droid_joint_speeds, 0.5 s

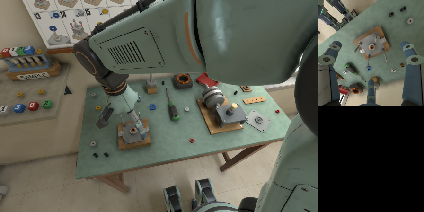R joints -39 5 105 -11 64 14, 329 245 144, 0 -6 -100, 87 49 -3, 142, tips 0 -82 146, 70 41 147, -70 41 147. Torso joints 150. Base. Camera 54 196 571, 57 -12 -81, -20 -98 0

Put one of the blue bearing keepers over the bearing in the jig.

[0.05, -0.01, -0.06, 0.01, 0.06, -0.03, 0.21, 0.000, 0.035, 0.001, -0.034, -0.021, 0.002, 0.037, -0.023, 0.002, 0.000, 0.000, 0.000, 0.000]
